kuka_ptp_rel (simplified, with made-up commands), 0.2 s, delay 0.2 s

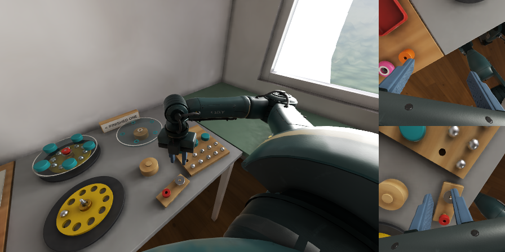R joints 69 62 -71 126 -98 95 115, 365 -237 88, 1 1 -100, -80 -59 -1, 30. L joints 111 69 -96 137 -75 94 -156, 300 240 185, 0 -1 -100, -69 -72 1, 88. Torso joints 348. Base. Head -41 38. Camera 95 -56 489, 60 -52 -61, -65 -76 0

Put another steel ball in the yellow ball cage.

R: PTP_REL {A1 -2.33, A2 2.43, A3 -0.88, A4 -0.05, A5 -1.79, A6 -2.90, A7 -2.16}
